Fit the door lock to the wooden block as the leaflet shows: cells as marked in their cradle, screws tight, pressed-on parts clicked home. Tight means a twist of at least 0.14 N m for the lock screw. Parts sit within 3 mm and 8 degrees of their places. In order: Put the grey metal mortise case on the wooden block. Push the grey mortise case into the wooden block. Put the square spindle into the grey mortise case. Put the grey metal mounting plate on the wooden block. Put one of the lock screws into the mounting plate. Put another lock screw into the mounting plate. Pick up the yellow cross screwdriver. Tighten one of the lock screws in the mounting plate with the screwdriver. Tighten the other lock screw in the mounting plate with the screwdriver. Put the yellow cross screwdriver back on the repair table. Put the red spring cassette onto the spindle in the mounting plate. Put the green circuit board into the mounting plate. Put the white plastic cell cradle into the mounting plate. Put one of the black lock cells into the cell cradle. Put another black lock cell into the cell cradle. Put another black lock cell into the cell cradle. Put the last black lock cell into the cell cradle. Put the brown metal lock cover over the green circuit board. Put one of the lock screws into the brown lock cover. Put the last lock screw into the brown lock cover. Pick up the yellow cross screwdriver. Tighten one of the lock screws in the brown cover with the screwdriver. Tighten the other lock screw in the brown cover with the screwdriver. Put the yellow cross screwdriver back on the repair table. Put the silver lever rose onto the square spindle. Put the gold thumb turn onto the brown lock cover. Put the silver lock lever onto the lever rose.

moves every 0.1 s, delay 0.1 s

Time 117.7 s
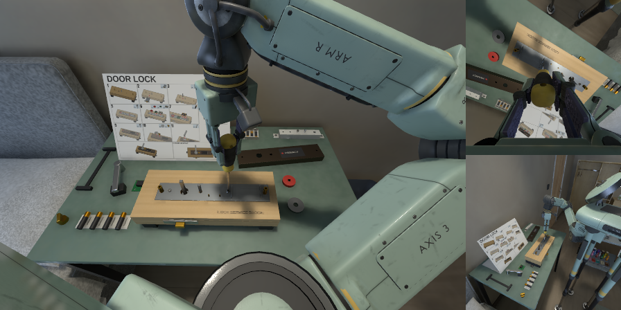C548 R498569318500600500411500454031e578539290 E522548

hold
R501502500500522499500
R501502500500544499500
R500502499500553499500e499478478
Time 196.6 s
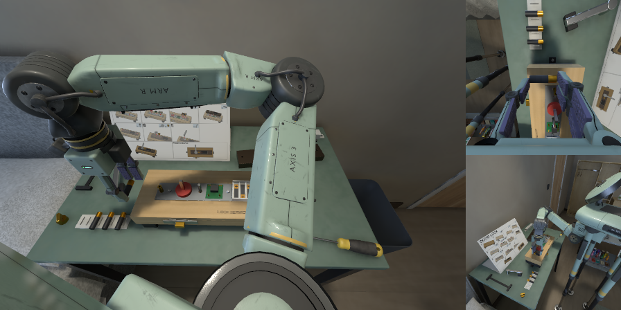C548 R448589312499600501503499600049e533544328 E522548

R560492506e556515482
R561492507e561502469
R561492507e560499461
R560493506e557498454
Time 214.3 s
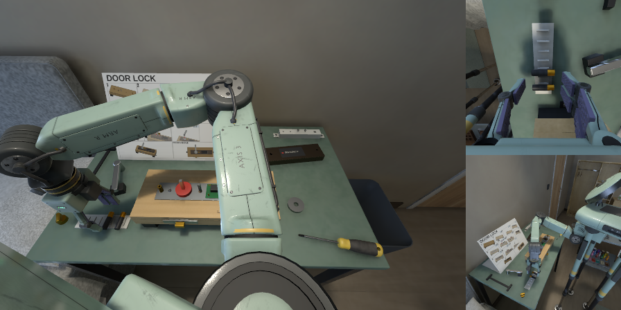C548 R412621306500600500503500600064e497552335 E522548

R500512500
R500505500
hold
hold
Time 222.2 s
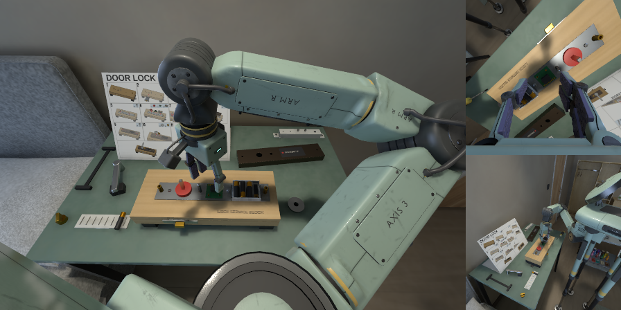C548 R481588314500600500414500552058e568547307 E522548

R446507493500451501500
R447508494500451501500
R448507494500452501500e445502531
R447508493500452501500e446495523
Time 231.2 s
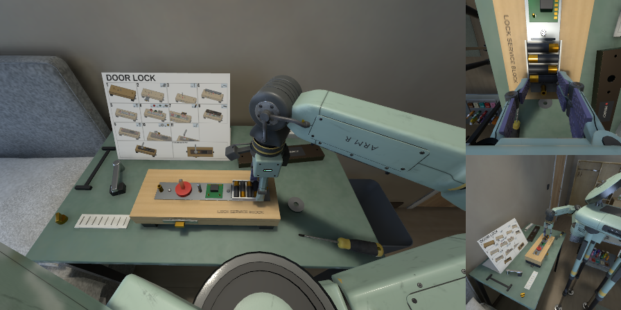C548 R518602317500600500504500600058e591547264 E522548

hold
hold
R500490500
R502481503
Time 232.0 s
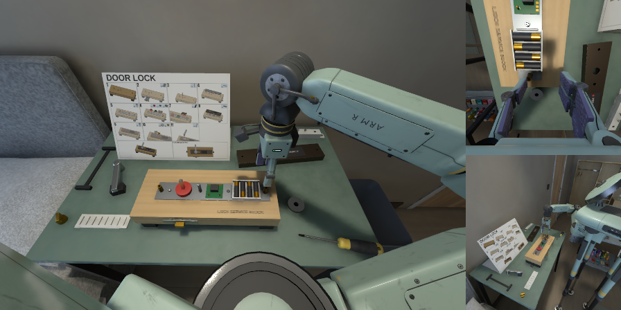C548 R527596333500600500499500600058e590548268 E522548

R532514554501496500500
R533516555501495500500
R532517553501495499500
R530517550501496499500
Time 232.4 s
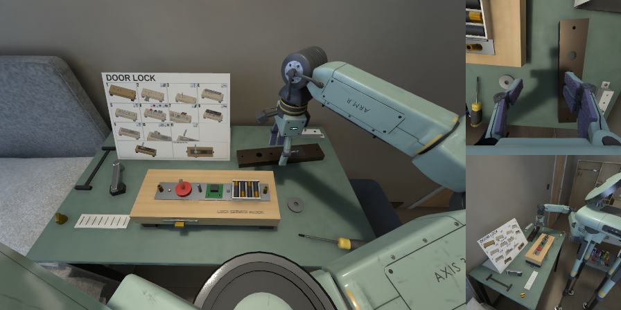C548 R540602353499600499493501600080e589554278 E522548

R526518544501497499500
R521520535502497499500
R512521522502498499500
R504519509
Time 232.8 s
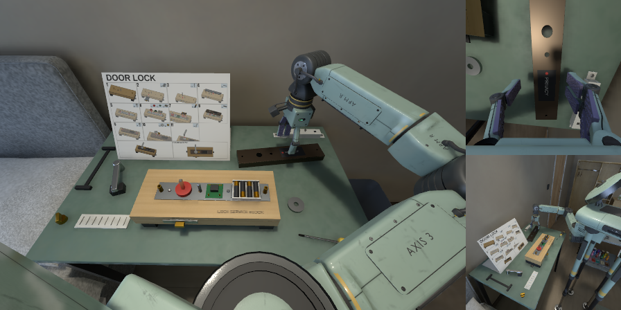C548 R549611368499600499489501599080e587559286 E522548

R501512502
hold
hold
hold
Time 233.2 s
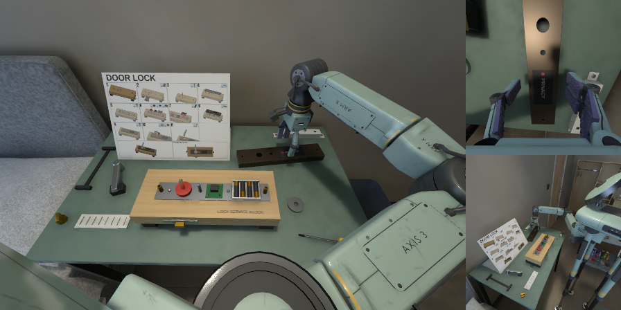C548 R549614368500600500489500599080e587560287 E522548

R494505499
R489511499
R490519499
R494524499
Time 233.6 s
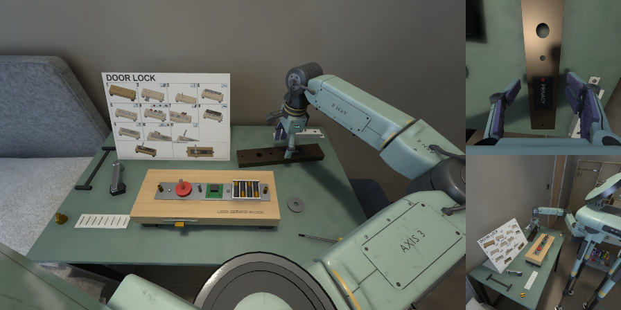C548 R546620368500600500489500599080e587562288 E522548

R497523499
R499517500
R500510500
hold
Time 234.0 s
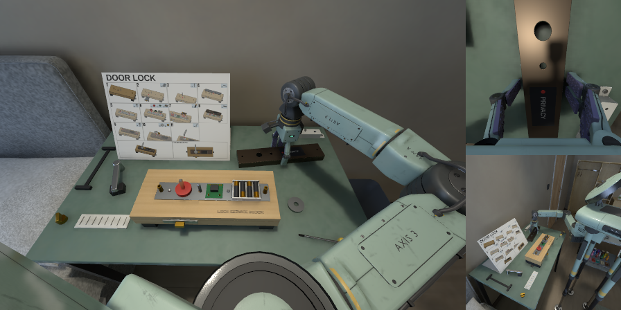C548 R545626368500600500489500599080e588566288 E522548

hold
R500499500500500500460
R500500500500500500460
R500500500500500500460
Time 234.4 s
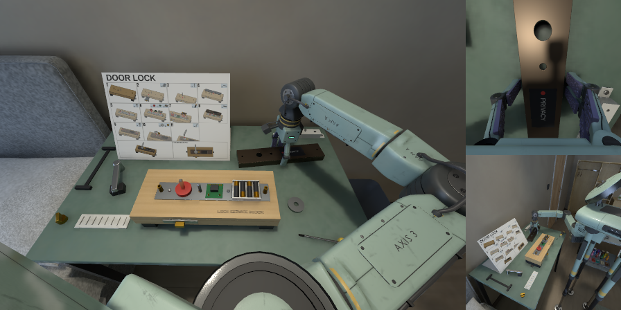C548 R545626368500600500489500599069e588566288 E522548

R500500500500500500460
R500500500500500500460
R500500500500500500490
R500500500500500500490
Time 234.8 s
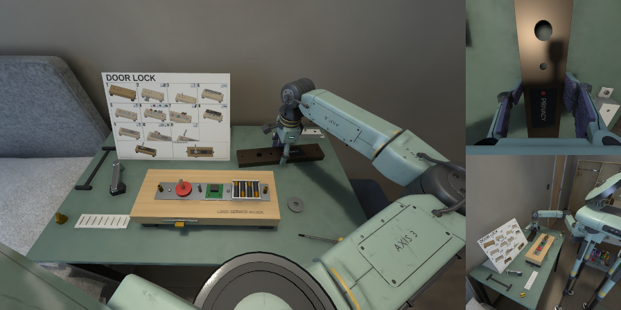C548 R545626368500600500489500599065e588566288 E522548

R500500500500500500490
hold
hold
R500490500
R500478500
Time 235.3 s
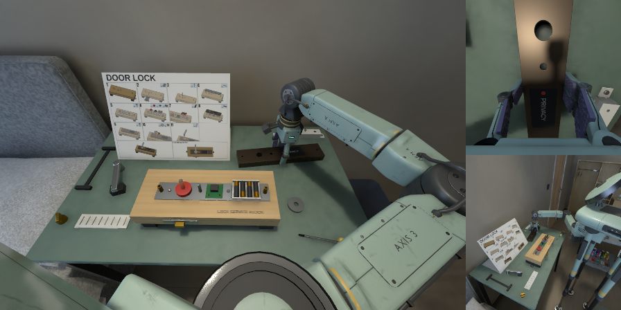C548 R545626368500600500489500599065e588565288 E522548

R500463500
R499452499
R497445498
R494446495
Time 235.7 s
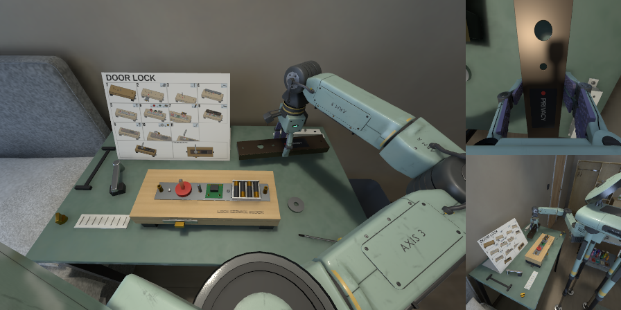C548 R545609367500600500489500599065e586556287 E522548

R484452487
R473460478
R463474468
R455486461500501500500
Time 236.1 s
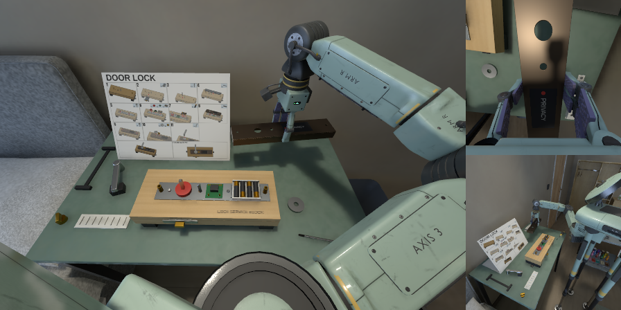C548 R536590360500600501489499599065e584547285 E522548

R451491458500503500500
R451492457499504501500
R451492457499505501500
R451492459499505501500
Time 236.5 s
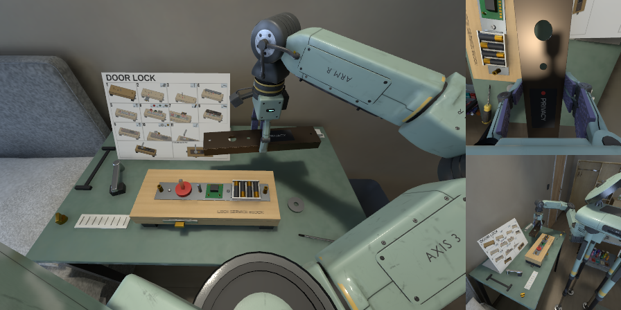C548 R515586342500600501494499600065e582540283 E522548

R451491458499505501500e488493516
R453492460499505501500e487497521
R458498464499505501500e486502526
R464504470499504501500e486501523
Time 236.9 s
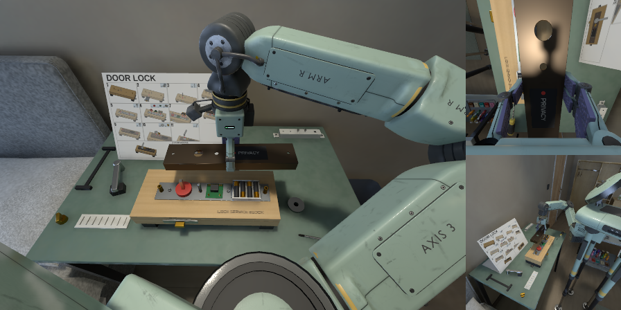C548 R493583323501600501504499600065e576537291 E522548

R478514482e492503514
R493522494e499508507
R499522499500499501500
R500517500
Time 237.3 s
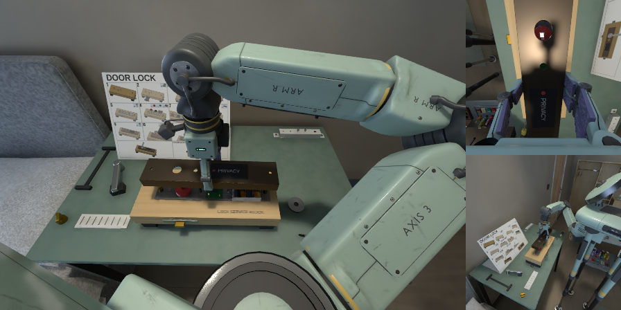C548 R487590318500600500505500600065e574539295 E522548

R499508500500499500500
R500502500
hold
hold
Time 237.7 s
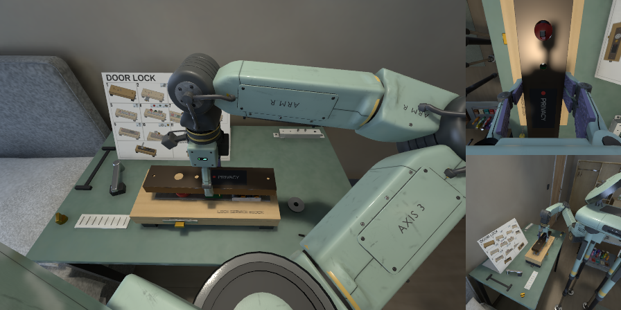C548 R487594318500600500504500600065e575540296 E522548

hold
R500500500
R500502500500499500500
R500504499
R500504499
R500504500
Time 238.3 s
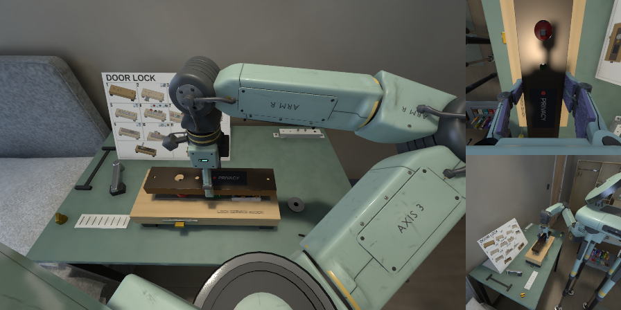C548 R487596318500600500503500600065e575541296 E522548

R500504501
R500504500
R500504500
R500504500
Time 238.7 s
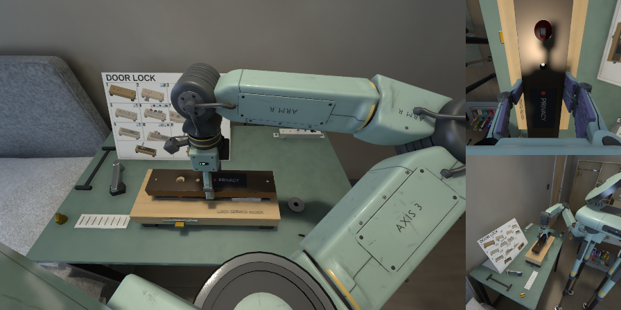C548 R487598318500600500503500600065e575542297 E522548

R500504500
R500504499
R500504499
R500504500
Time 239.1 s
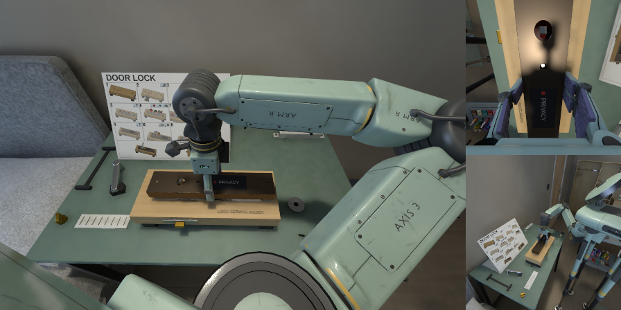C548 R487601318500600500503500600065e575543297 E522548

R500504500
R500504500
R500504500
R500504500
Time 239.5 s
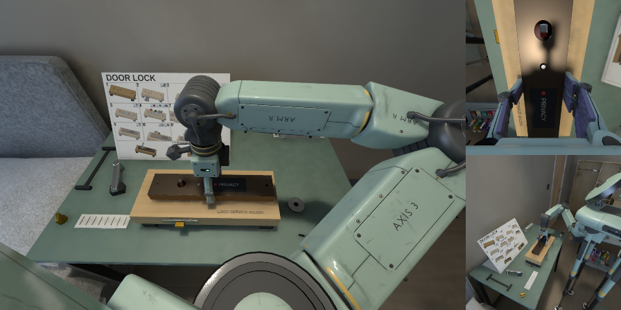C548 R487603318500600500503500600065e575543297 E522548

R500504500
R500504500
R500503500
R500499500
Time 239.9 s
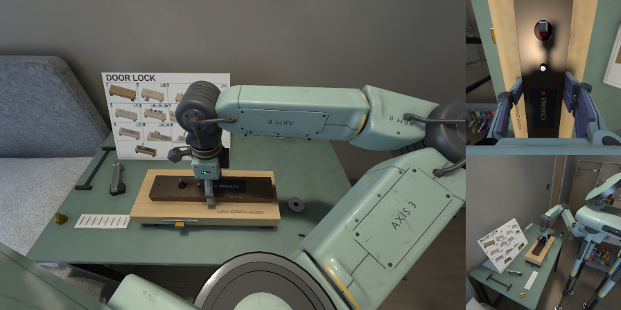C548 R487605318500600500503500600065e575544298 E522548

hold
hold
hold
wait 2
R500500500500500500510
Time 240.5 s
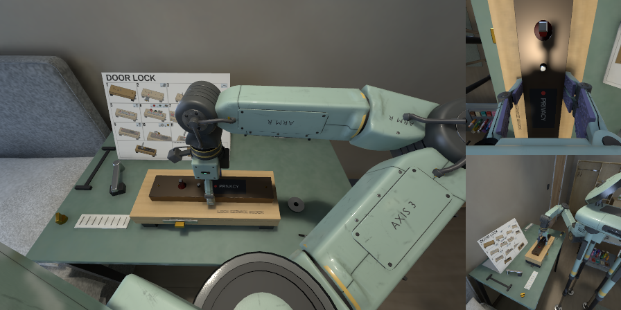C548 R487605318500600500503500600065e575544298 E522548

R500500500500500500509
hold
hold
hold
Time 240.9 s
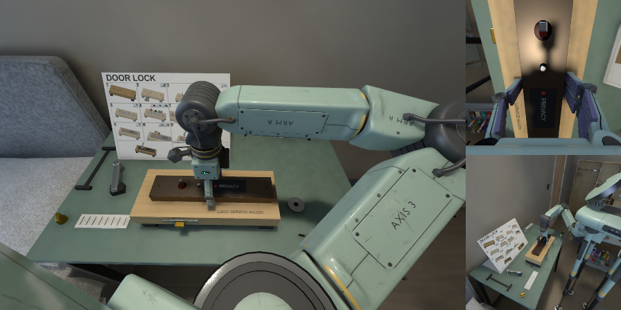C548 R487605318500600500503500600074e575544298 E522548

hold
R500491499
R501480500
R506467505
R512462512
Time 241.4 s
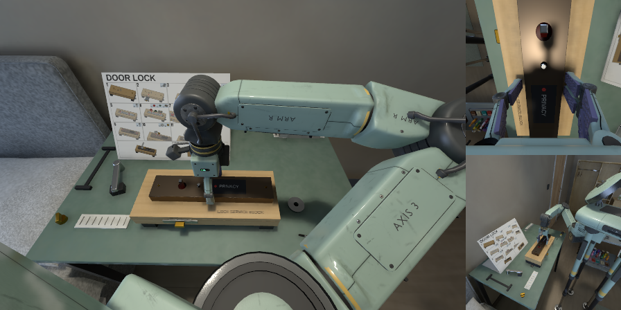C548 R488596319500600500503500600074e576542296 E522548

R524472524
R536486535500500500460
R543499540500500499460
R546506542500500499460
